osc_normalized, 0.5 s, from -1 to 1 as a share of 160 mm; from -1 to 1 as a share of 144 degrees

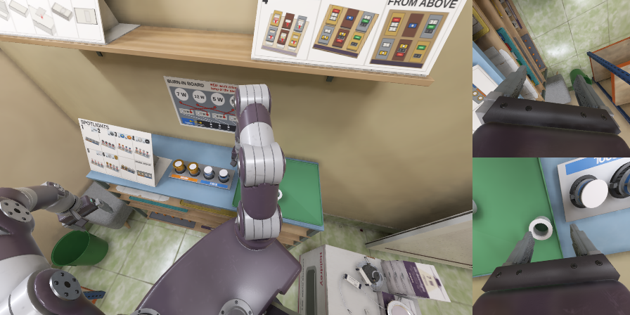R 343 -404 97, 0 1 -100, 85 52 1, 72. L 536 228 130, 0 0 -100, 0 100 0, 94. Base. Head -42 53. Camera -2 -51 819, 45 -41 -80, -67 -74 0

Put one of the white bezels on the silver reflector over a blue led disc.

[-0.112, -0.116, -0.122, 0.001, 0.001, 0.096, -0.53, 0.000, 0.000, 0.000, 0.000, 0.000, 0.000, -1.00, 0.000, 0.000, 0.000, 0.000, 0.000]
